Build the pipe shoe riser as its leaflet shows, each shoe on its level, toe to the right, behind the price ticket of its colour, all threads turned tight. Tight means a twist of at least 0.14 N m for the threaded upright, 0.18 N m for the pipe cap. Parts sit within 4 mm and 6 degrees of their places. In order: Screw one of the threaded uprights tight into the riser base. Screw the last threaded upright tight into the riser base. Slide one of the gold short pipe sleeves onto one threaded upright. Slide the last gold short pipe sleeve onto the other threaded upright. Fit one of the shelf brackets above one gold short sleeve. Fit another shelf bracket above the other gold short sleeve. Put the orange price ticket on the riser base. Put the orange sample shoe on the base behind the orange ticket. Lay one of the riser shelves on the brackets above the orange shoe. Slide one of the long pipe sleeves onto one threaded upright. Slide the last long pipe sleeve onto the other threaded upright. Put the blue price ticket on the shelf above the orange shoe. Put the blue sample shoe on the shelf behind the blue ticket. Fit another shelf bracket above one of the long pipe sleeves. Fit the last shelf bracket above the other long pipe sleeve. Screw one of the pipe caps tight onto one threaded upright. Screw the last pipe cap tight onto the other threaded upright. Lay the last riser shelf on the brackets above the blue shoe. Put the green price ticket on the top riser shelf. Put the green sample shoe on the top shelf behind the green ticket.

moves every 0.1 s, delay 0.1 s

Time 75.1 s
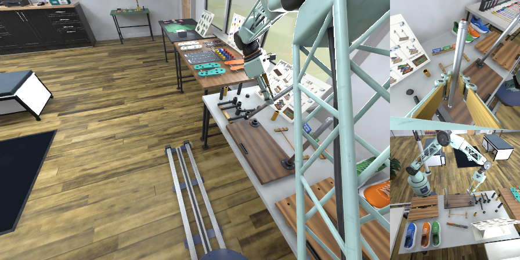C547 R601612415556576467450499413020e552494338 E537548

R491499518488497478500
R493499513491497482500
R495501510493497487500
R497501505495498492500
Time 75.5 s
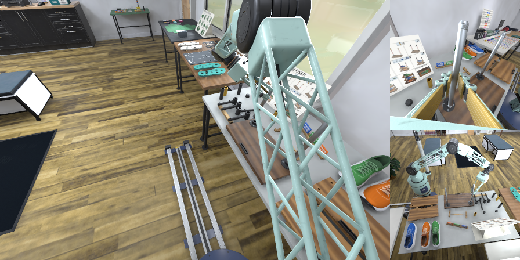C547 R597610423576550459453500412020e540516352 E537548

R498501503497499495500
hold
hold
hold
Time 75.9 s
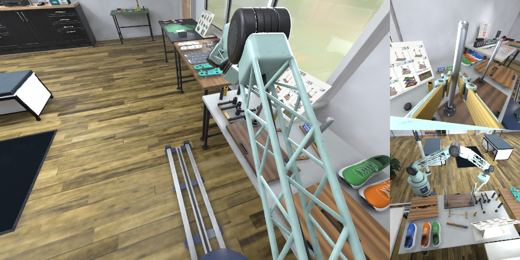C547 R596611425581542458454500411020e537523355 E537548

hold
hold
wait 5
R500501500499500498500
R500502500499500497500
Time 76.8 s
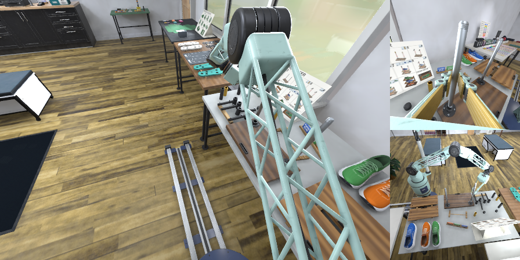C547 R596611425581542458454500411020e537523355 E537548

R499503500
R498503500
R499503500
R499504500
